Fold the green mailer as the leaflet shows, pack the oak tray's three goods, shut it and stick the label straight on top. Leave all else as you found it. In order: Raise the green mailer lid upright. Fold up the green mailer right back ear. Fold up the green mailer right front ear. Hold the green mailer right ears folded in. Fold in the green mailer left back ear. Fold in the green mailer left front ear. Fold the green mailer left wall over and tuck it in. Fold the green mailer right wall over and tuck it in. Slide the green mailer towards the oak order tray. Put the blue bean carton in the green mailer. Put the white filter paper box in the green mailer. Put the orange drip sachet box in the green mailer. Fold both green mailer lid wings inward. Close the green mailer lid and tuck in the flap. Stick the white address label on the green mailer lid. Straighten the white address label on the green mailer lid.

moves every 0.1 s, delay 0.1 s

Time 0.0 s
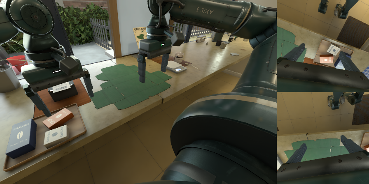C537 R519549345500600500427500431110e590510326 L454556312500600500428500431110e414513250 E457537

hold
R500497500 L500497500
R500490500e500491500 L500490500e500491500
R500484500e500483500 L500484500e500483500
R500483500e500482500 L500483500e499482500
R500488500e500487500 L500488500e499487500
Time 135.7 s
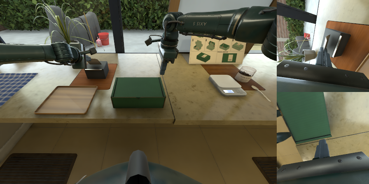C542 R536574369494600500500500600000e579512307 L435564395500550586501586450000e395519288 E500542

L527491484
L538498479
L546501475e514494511
L550503473e519493514
L551503472e524493516
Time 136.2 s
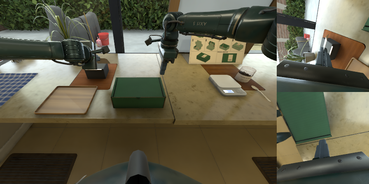C542 R536574369494600500500500600000e579512307 L455561384500551586501586449000e398514290 E500542

L551504472e527493517
L551502473e531493518
L550503472e535494518
L551504472e539495517
L550504472e542496516
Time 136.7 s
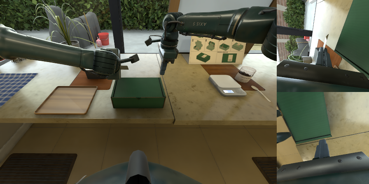C542 R536574369494600500500500600000e579512307 L483563369500551586501586449000e414511299 E500542

L547503474
L543502477
L536502481
L527502485
L514501492
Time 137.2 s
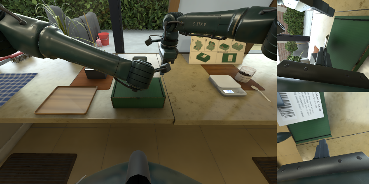C542 R536574369494600500500500600000e579512307 L507564356500551586501586449000e436510306 E500542

L504500498
hold
hold
L500506498
R498500500 L500512496501499500500
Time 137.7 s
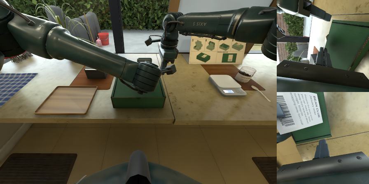C542 R536574369494600500500500600000e579512307 L509564355500551586501586449000e439510307 E500542

R487502499500499500500 L500514495
R474503498 L500514495500499500500
R468504498500499499500 L500514495
R468504498 L500514494
R470504498500499500500 L500514493
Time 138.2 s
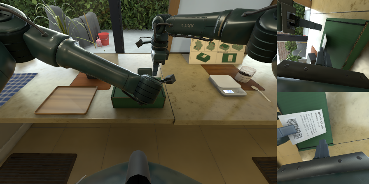C542 R524575369495600500498500600000e573513309 L509572352498550586502586450000e442514308 E500542

R472504499 L500513493e506504501
R477505499 L500513494
R483506499 L500512496
R489509500e490502501 L501508497
R493512500
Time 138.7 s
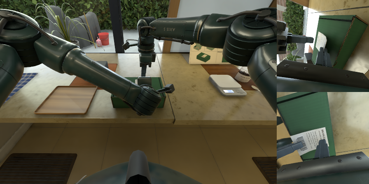C542 R511578368495600500497500600000e562516310 L509579349498550586502586450000e444517310 E500542

R497513500
R500512500 L500500500
R500510500
R500508500
R500505500
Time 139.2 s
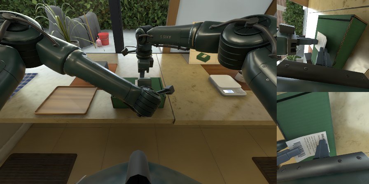C542 R510584368495600500497500600000e560519311 L509580349498550586502586450000e445517310 E500542

hold
hold
L500499500500500500513
L500498500
hold
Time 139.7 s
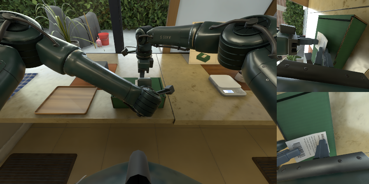C542 R510584369495600500497500600000e560519311 L509579349498550586502586450010e445517310 E500542

L499498499
L498494491
R500503500 L496489483499500500500
R500497498 L487488486497500500500
R501490494 L477490495496500500505
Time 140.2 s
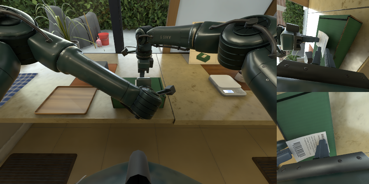C542 R510584368495600500497500600000e560519311 L508576344499551586501586449013e444515309 E500542

R501490484 L467492500494500500500
R501496475 L460491502493500500508
R501503479 L458491504493500500500
R501508489 L457491505492500500500e452493477
R500510496 L457491504492499500500e454494474
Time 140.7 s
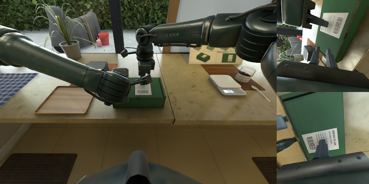C542 R511583359495600500497500600000e567513309 L488571344499561579501579439021e421511303 E500542

R500510499 L457491504492499500505e455497471
R500506500 L457491503492500501500
R500504500 L458491504493500501500
R500497498 L461492504493500500500
R500490494 L465493504494500500504
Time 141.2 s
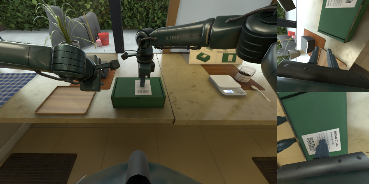C542 R511584359495600500498500600000e567514310 L466566345499571570501570429026e397510286 E500542

R501489484 L471493503495500500500
R502495475e512484493 L476494502496499500500e487502484
R501504480 L487497501
R501510490 L496500500499500500500
R500511497
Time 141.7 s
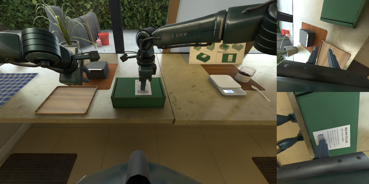C542 R511583350495600500497500600000e572509307 L452563347499577564502564423030e387512276 E500542

R500510499
hold
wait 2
R500505499
L500500501
L500500502
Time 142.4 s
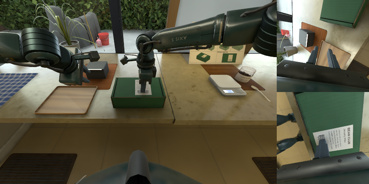C542 R511585350495600500497499600000e572510307 L452563347499577564502564423030e387513276 E500542

hold
hold
hold
R501488499
R503472499499500500510
R509467500500500500507
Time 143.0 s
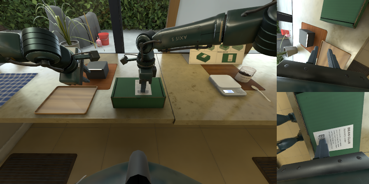C542 R511583349495600500497500600000e572509307 L452563347499577564502564423030e387512276 E500542

R518473500500500500510
R528478500
R537480499500500500512
R542481498e531490484
R542481498500500500508
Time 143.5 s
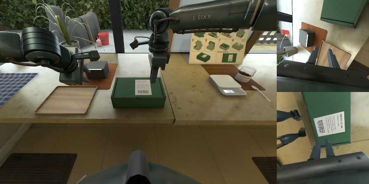C542 R523568349495600500497500600021e583503301 L452563347499577564502564423030e387512276 E500542

R542481498
R541482499500500499507
R538484499
R533485499499500500504
R527488499
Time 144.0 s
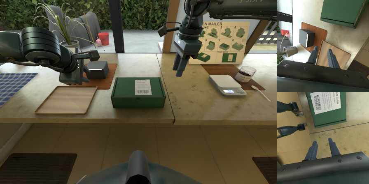C542 R546558348495600500497499600036e599500292 L452563347499577564502564423030e387512276 E500542

R522490500e510497490 L500500500
R513494500
hold
hold
hold
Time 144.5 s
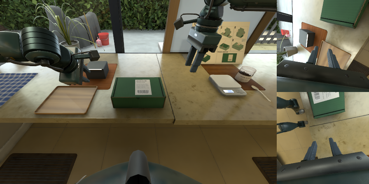C542 R556553347494600499497500600040e604500288 L452562347499577564502564423030e387512276 E500542

hold
hold
R500501500
hold
hold
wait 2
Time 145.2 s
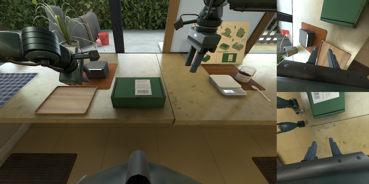C542 R556554347494600499497500600040e604500288 L452562347499577564502564423030e387512276 E500542

hold
hold
hold
hold
hold
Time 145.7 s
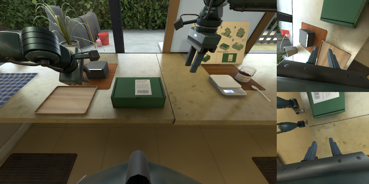C542 R556554347494600499497500600040e604500288 L452562347499577564502564423030e387512276 E500542

done
